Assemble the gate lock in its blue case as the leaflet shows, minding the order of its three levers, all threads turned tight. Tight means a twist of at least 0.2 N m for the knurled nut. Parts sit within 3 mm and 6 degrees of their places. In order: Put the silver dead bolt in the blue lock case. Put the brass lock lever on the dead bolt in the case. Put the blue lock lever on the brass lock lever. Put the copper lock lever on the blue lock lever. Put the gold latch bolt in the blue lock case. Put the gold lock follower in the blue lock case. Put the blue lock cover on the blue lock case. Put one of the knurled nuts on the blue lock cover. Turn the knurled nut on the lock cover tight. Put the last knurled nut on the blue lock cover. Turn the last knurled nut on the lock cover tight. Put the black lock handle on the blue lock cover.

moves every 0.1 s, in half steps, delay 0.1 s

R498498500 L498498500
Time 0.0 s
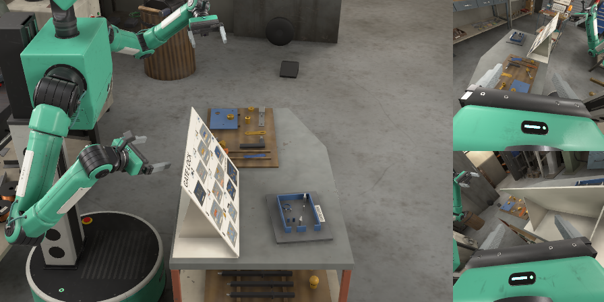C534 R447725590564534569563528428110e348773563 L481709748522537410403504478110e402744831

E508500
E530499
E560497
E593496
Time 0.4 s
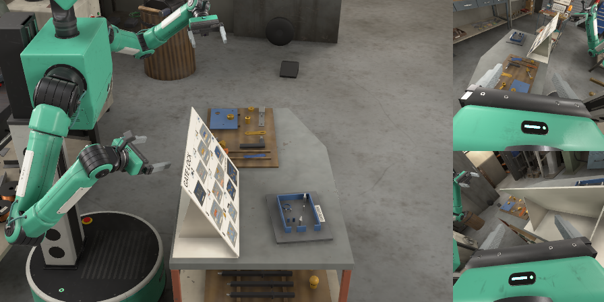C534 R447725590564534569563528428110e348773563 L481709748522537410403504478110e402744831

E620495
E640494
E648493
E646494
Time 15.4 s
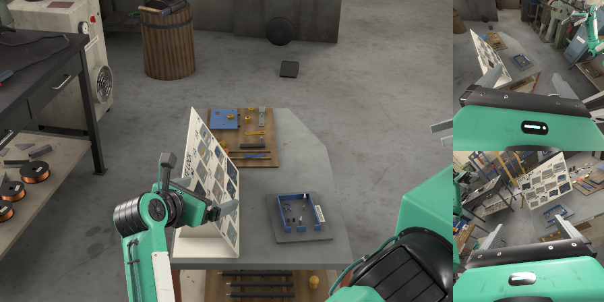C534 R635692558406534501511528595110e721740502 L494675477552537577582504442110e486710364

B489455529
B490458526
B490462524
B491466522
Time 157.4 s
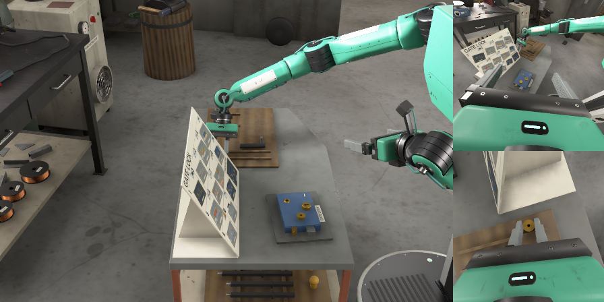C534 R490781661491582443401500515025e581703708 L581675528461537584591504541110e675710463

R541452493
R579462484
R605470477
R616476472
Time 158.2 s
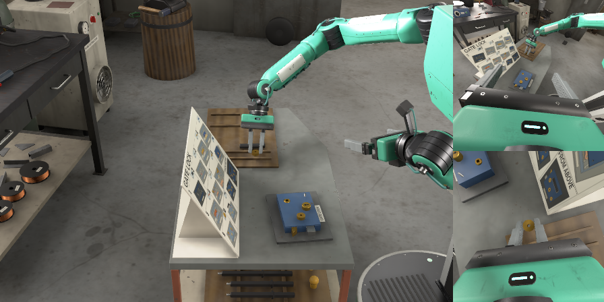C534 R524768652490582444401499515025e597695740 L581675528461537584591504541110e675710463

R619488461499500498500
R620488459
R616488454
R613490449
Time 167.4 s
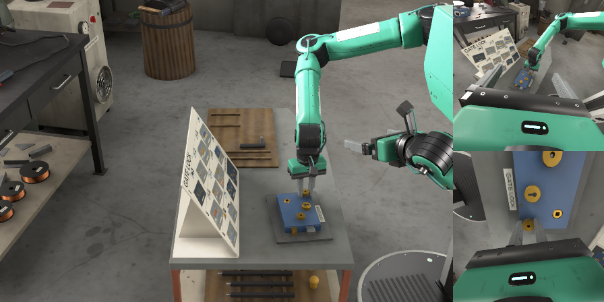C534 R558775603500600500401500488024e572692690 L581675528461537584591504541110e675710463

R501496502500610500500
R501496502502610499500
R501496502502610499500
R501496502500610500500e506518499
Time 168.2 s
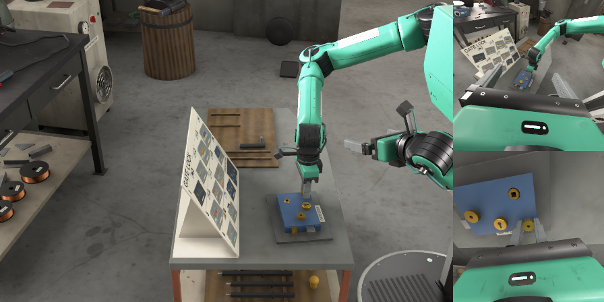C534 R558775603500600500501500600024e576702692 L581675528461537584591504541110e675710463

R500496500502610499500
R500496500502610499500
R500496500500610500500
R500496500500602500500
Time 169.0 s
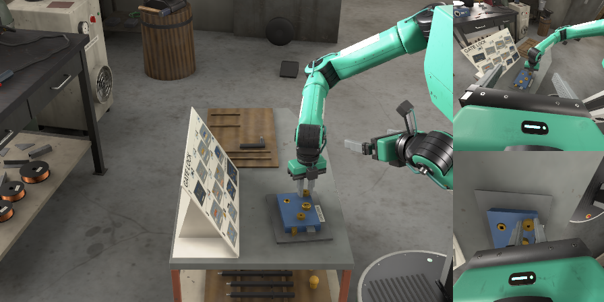C534 R558775603500600500595500532024e582713692 L581675528461537584591504541110e675710463

R501498502500500500500
hold
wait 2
R501498502500498500510
hold
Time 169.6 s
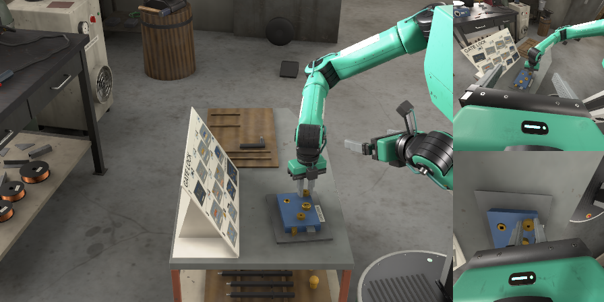C534 R558775603500600500595500532024e582714692 L581675528461537584591504541110e675710463

hold
hold
R503498501500482500500
R503498501498438501500
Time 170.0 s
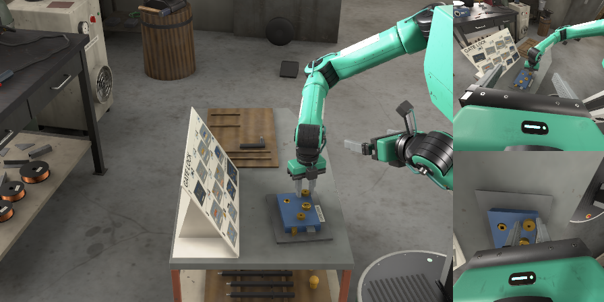C534 R558775603500600500594500534034e581713692 L581675528461537584591504541110e675710463

R503498501498404501500
R501498502500392500500
R501498502500390500500
R501496502498390501500
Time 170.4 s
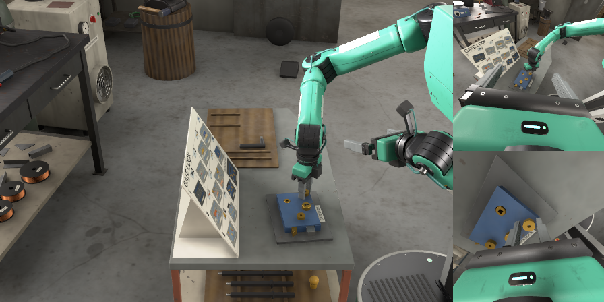C534 R558775603500600500558500582034e579708692 L581675528461537584591504541110e675710463

R501498502498390501500
R504498503500390500500
R503498501498390501500
R501498502498390501500e487470495
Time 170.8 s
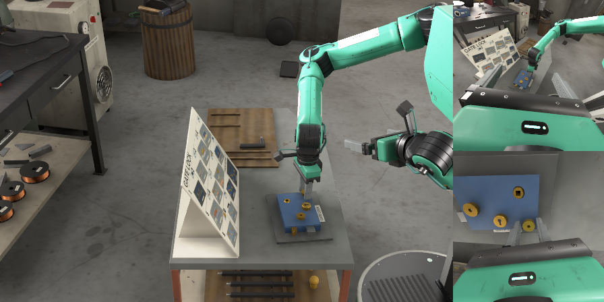C534 R558775602500600500466500594034e576702692 L581675528461537584591504541110e675710463

R502498504500390500500
R502498504500392500500
R501498502498390501500
R501498502497390499500
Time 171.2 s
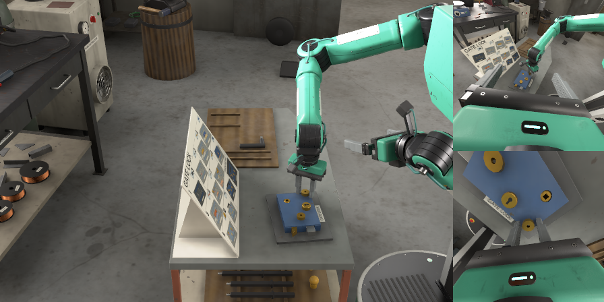C534 R558775603500600500407499538034e573696691 L581675528461537584591504541110e675710463

R504498503500390500500
R501498502500390500500
R501498502500390500500
R501498502498392501500
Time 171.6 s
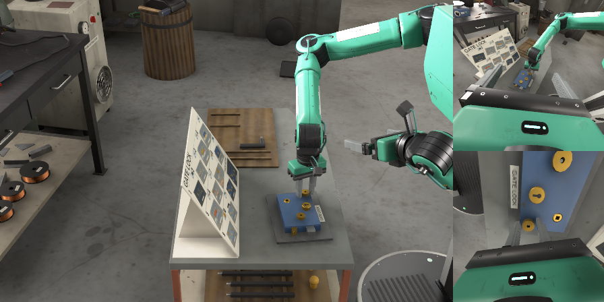C534 R558775602500600500411500455034e571692690 L581675528461537584591504541110e675710463

R504498503498390501500
R502498504500390500500e492476488
R501498502500390500500
R501498502500390500500
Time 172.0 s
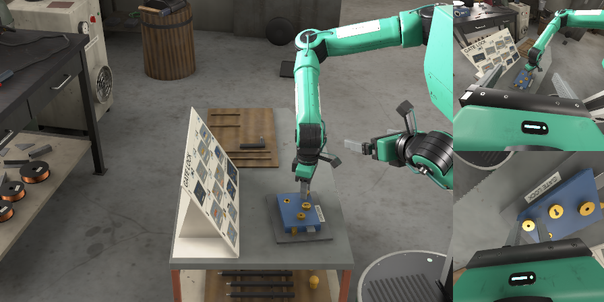C534 R558775603500600500474500403034e570687688 L581675528461537584591504541110e675710463

R501498502500390500500
R502498504500390500500
R501498502500390500500
R501498502500392500500
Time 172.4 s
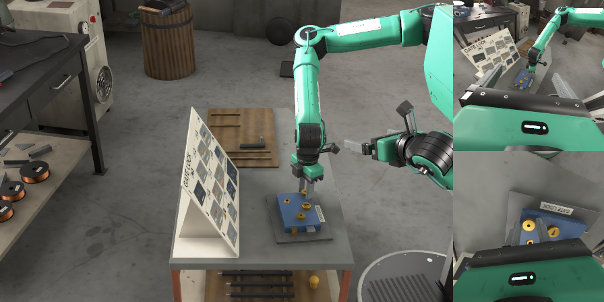C534 R558775603500600500555500417034e569683687 L581675528461537584591504541110e675710463

R502498504500408500486
R502498504500450500500
R500498504500486500500
hold
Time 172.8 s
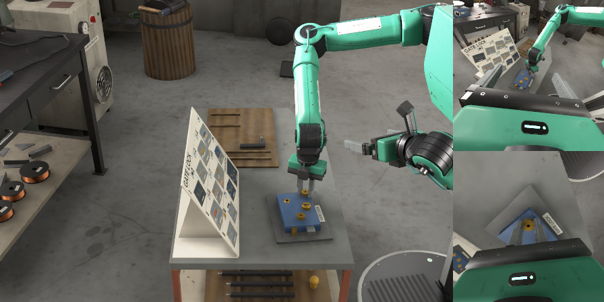C534 R558775602500600500590500457024e568680686 L581675528461537584591504541110e675710463

R501498502500518500495
R501498502500562500500
R501498502500598500500
R501498502500610500500e503514501
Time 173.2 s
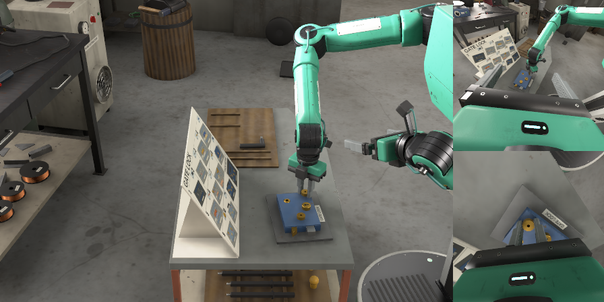C534 R558775602500600500572500431024e568681686 L581675528461537584591504541110e675710463

R501498502500610500500
R501498502500610500500
R501498502500610500500
R501498502500610500500
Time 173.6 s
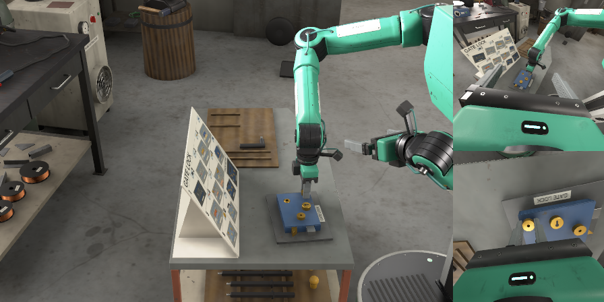C534 R558775602500600500496500400024e569685688 L581675528461537584591504541110e675710463

R501498502500610500500
R501498502502610499500
R501498502502610499500
R501498502500608500500e505516502
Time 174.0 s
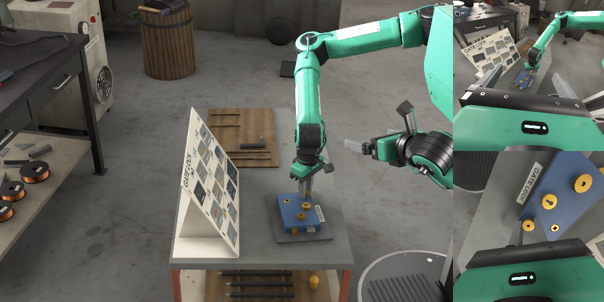C534 R558775603500600500422500437024e571689689 L581675528461537584591504541110e675710463

R501498502500608500500
R501498502500610500500
R501498502500612500500
R500498500500612500500
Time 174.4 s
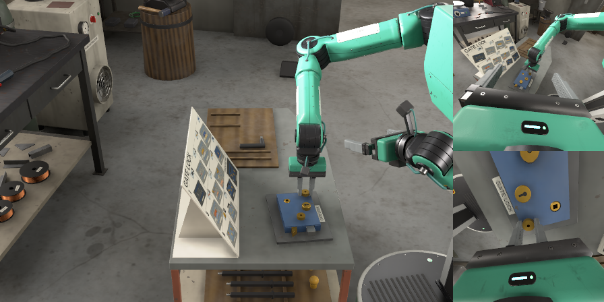C534 R558775603500600500401500516024e572693690 L581675528461537584591504541110e675710463

R500498500500610500500
R500498500500610500500
R500498500500608500500
R500498500500610500500e509522500
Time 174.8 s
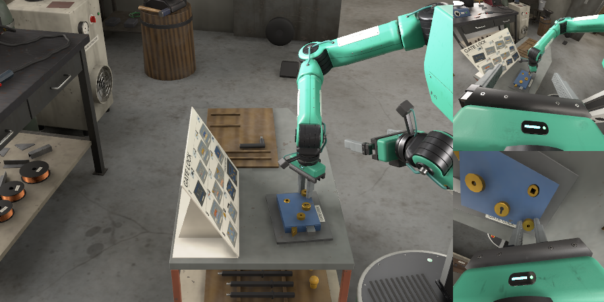C534 R558775603500600500446500584024e574699692 L581675528461537584591504541110e675710463

R500498500500610500500
R500498500500610500500
R500498500500610500500
R500498500500610500500
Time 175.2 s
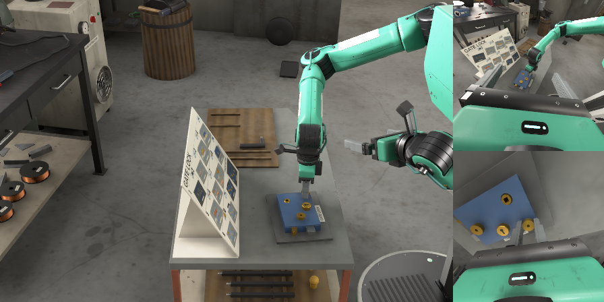C534 R558775603500600500528500596024e577705692 L581675528461537584591504541110e675710463

R500498500502610499500
R500498500500610500500
R500498500500592500500e512522497
R500496500500548500500
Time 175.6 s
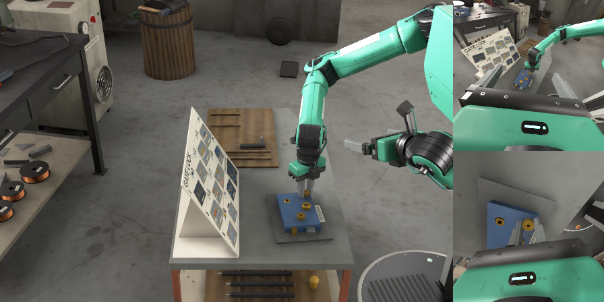C534 R558775603500600500590500544024e581712692 L581675528461537584591504541110e675710463

R500496500500514500500
hold
hold
R501498502500500500500
hold
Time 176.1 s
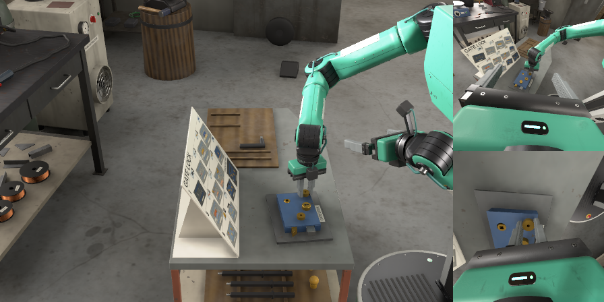C534 R558775603500600500595500532024e581713692 L581675528461537584591504541110e675710463

hold
hold
R501498502500498500510
hold
hold
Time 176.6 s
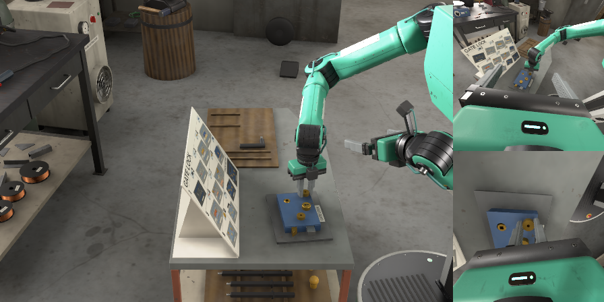C534 R558775603500600500595500531027e581713692 L581675528461537584591504541110e675710463

hold
R503498501498488501500
R503498501498446501500
R501498502500408500500
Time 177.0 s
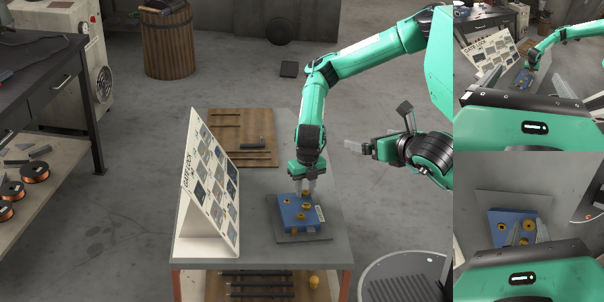C534 R558775603500600500594500535034e581713692 L581675528461537584591504541110e675710463

R501498502500392500500
R503498501498390501500
R502498504498390501500
R502498504500390500500
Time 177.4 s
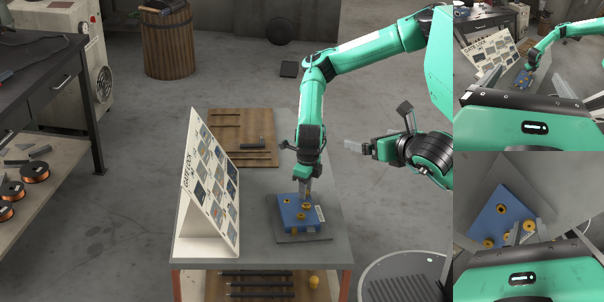C534 R558775603500600500543500590034e578707692 L581675528461537584591504541110e675710463

R501498502500390500500
R503498501498390501500
R504498503498390501500
R501498502500390500500e486468494
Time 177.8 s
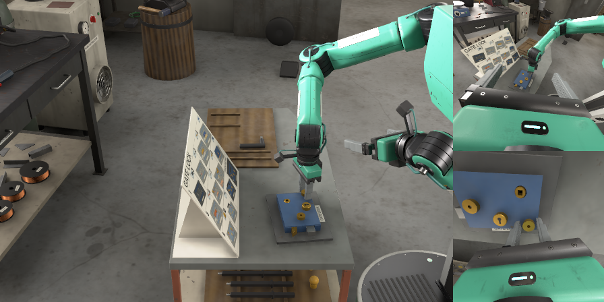C534 R558775603500600500461500592034e575701692 L581675528461537584591504541110e675710463

R501498502500392500500
R501498502500390500500
R502498504499390498500
R502498504497390499500
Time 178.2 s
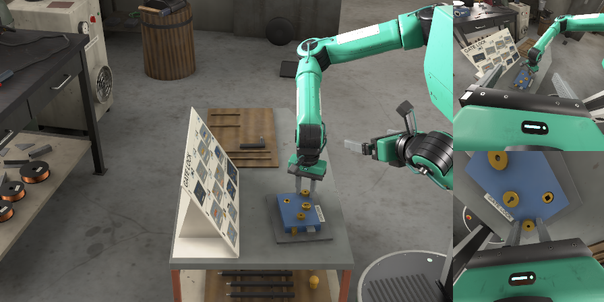C534 R558775602500600500405500532034e573695690 L581675528461537584591504541110e675710463

R501498502498390501500
R502498504500390500500
R501496502500390500500
R501498502498390501500
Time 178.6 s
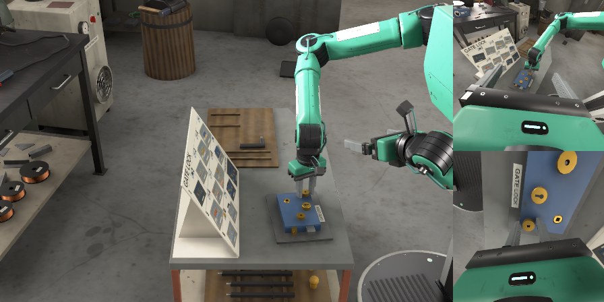C534 R558775603500600500413500450034e571690689 L581675528461537584591504541110e675710463

R503498501498390501500
R502498504500390500500e493476490
R502498504500390500500
R501498502500390500500
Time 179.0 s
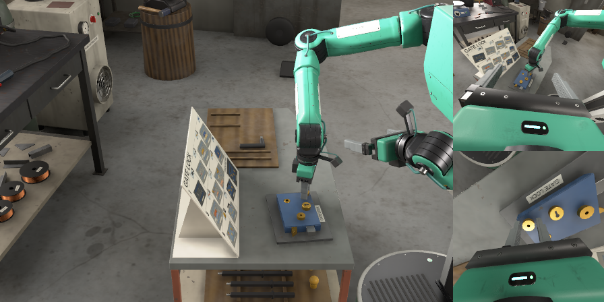C534 R558775603500600500480500402034e570686688 L581675528461537584591504541110e675710463

R503500501500392500500
R501498502500390500500
R502498504500390500500
R501498502500400500486
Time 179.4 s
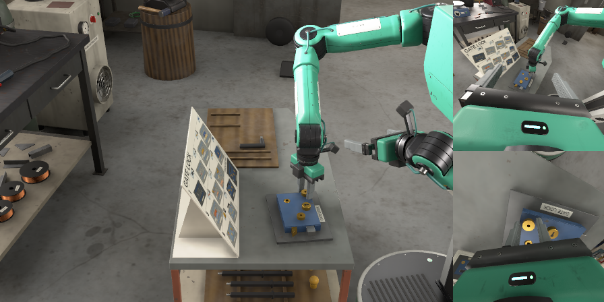C534 R558775603500600500560500420034e569682686 L581675528461537584591504541110e675710463

R501498502500442500500
R501498502500482500500
hold
R502498504500512500500
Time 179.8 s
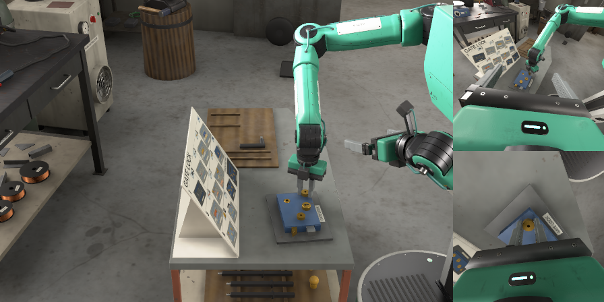C534 R558775602500600500590500456024e568680686 L581675528461537584591504541110e675710463

R501498502500552500495
R501498502500592500500
R501498502500608500500e503512501
R501498502500610500500
